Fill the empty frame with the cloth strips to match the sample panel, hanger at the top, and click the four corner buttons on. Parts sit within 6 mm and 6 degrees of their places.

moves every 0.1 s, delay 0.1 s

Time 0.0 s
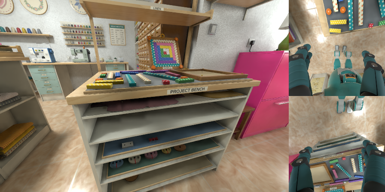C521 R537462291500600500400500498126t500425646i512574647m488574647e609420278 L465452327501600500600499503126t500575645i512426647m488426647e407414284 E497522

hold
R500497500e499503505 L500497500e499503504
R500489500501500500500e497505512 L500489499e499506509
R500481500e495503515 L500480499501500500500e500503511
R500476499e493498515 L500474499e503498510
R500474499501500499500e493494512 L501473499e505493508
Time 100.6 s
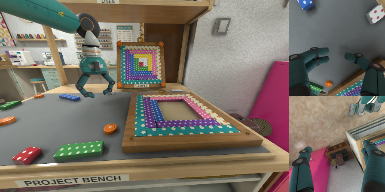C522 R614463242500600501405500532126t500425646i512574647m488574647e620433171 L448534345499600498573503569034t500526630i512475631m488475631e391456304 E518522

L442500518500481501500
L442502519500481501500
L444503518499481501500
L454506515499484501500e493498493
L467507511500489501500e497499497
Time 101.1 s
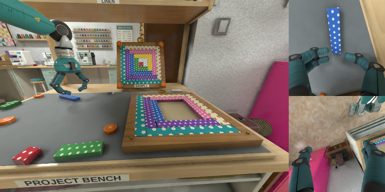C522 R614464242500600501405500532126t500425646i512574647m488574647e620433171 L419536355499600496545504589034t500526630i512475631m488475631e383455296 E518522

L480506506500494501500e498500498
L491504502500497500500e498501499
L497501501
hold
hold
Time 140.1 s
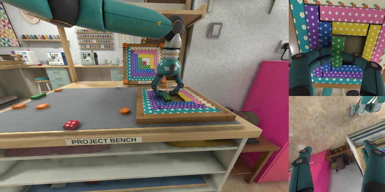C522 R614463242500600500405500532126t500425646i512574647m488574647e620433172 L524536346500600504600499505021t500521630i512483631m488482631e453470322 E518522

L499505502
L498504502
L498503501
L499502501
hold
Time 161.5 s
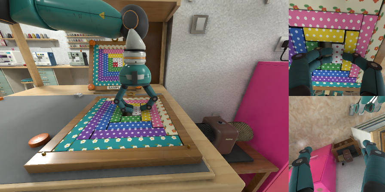C522 R614463242500600500405500532126t500425646i512574647m488574647e620433172 L494539320500600500600500506021t500521630i512483631m488483631e420468319 E518522

hold
Lt500496498i500504498m500503498
L501501500t500499499i500501499m500501499
Lt500501500i500499500m500499500
L500500500t500503500i500498500m500498500
L500495500t500504500i500496500m500496500
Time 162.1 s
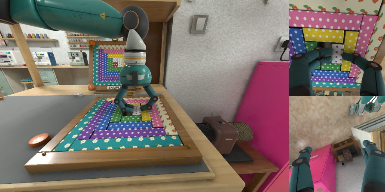C522 R614463242500600500405500532126t500425646i512574647m488574647e620433172 L494539320500600500600500505022t500521629i512482631m488482630e420468320 E518522

L499490500t500505500i500495500m500495500
L496488503500498500500t500504500i500494500m500494500
L489489506500494500500
L475494514500487500500
L461499522500480501500
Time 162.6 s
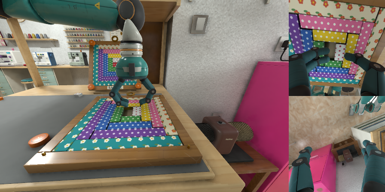C522 R614463242500600500405500532126t500425646i512574647m488574647e620433172 L488534323500600500599500516034t500526629i512475631m488475631e414465318 E518522

L453500526499476501500
L450500528499474501500
L448500530500473501500e468489481
L447500529500473501500e473489482
L448500530500474501500e475491482
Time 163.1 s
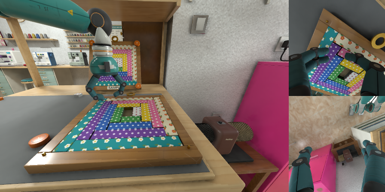C522 R614463242500600501405500532126t500425646i512574647m488574647e620433171 L461534339499600499579501561035t500527629i512475631m488475631e396461308 E518522

L448501529499474501500e481494485
L448499530499473501500
L448501529499473501500
L448502529500473501500
L450503528500475501500
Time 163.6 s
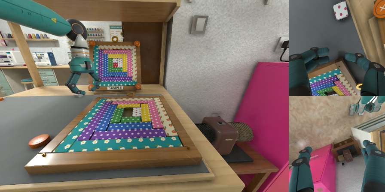C522 R614464242500600500405500532126t500425646i512574647m488574647e620433171 L433535356499600496539504592035t500527629i512475631m488475631e388459302 E518522

L459506523500479500500
L470507516500485500500
L482506510500491501500
L492504505500496501500
hold
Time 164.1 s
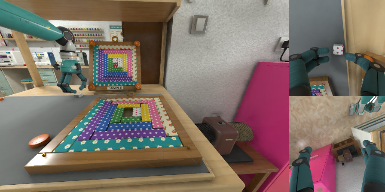C522 R614464242500600500405500532126t500425646i512574647m488574647e620433171 L418537364500600495515505599035t500527629i512475631m488475631e387461302 E518522

hold
hold
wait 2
L500506500
L500511500
L500510500501500499500
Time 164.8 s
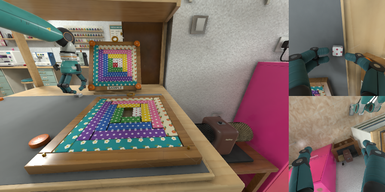C522 R614464242500600500405500532126t500425646i512574647m488574647e620433171 L418539364500600495515505599035t500527629i512475631m488475631e388462302 E518522

L500506501
L500503500500500500500
L500501500
hold
hold
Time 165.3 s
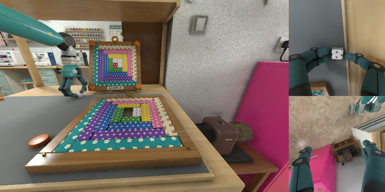C522 R614464242500600500405500532126t500425646i512574647m488574647e620433171 L418542364500600496515504599035t500527629i512475631m488475631e387463302 E518522

L500500500t500493500i500505500m500505500
L500501500
Li500505500m500505500
Li500505500m500505500
Lt500503500i500502500m500505500
Lt500502499i500501499m500501499
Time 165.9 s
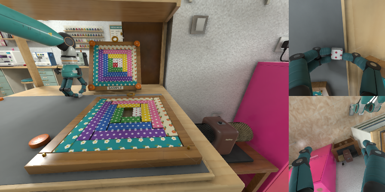C522 R614464242500600500405500532126t500425646i512574647m488574647e620433171 L418542364500600496515504599024t500521630i512480631m488481631e388463302 E518522

Lt500499499i500502499m500501499
Lt500498499m500499499
Lt500497499i500503499m500502499
Lt500497499m500503499
Li500503499
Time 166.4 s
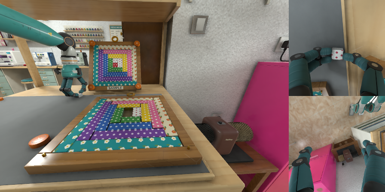C522 R614464242500600500405500532126t500425646i512574647m488574647e620433171 L418542364500600496515504599023t500521629i512482630m488482630e388463302 E518522

hold
L500499500i500503499m500502500
L500495500
L501490499t500497499
L505484497500499500500t500496499i500503499m500503499
L512481493t500495499i500504499
